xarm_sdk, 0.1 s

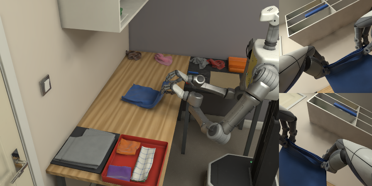R 650 -148 177, 86 18 -48, 49 -1 87, 0, tips 17 39 135, 26 54 136, 7 56 137, -11 52 132. L 652 2 177, 85 -20 -48, -49 1 -87, 0, tips 17 -41 135, 26 -56 136, 9 -59 137, -11 -51 132. Base. Camera 425 1663 1195, 20 -83 -53, -97 -24 0
right.set_servo_cartesian([650.1, -147.7, 177.0, 118.6, -5.6, 98.9])
right.set_gripper_position(0)
right.move_thumb(16.6, 39.1, 134.5)
right.move_index(25.7, 54.3, 135.8)
right.move_middle(7.3, 55.9, 137.5)
right.move_ring(-11.4, 51.8, 131.7)
left.set_servo_cartesian([652.1, 2.5, 176.6, -118.9, -5.1, -100.1])
left.set_gripper_position(0)
left.move_thumb(17.0, -41.4, 134.8)
left.move_index(26.1, -56.4, 136.4)
left.move_middle(8.6, -58.5, 137.0)
left.move_ring(-11.4, -51.3, 131.6)
base.move(0.0, 0.0, 0.0)

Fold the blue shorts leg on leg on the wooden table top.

right.set_servo_cartesian([659.0, -139.0, 188.5, 116.5, -5.1, 99.2])
right.move_thumb(22.6, 83.8, 110.4)
right.move_index(17.5, 27.4, 120.8)
right.move_middle(5.5, 38.6, 127.9)
right.move_ring(-11.4, 51.5, 131.5)
left.set_servo_cartesian([661.5, 11.5, 187.3, -116.6, -5.0, -100.3])
left.move_thumb(23.5, -86.5, 108.9)
left.move_index(18.0, -28.6, 121.9)
left.move_middle(5.0, -40.2, 127.1)
left.move_ring(-11.4, -52.1, 131.6)
base.move(0.1, -0.2, 0.0)
